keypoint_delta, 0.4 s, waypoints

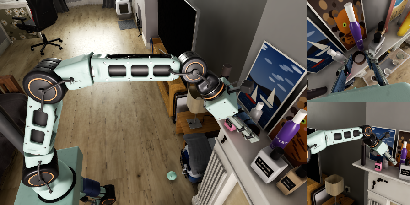R 280 454 350, 69 70 -15, -22 1 -98, 44. Camera 555, -2 69 72, 100 3 0

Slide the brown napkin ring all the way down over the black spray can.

R500463500498499491502499509
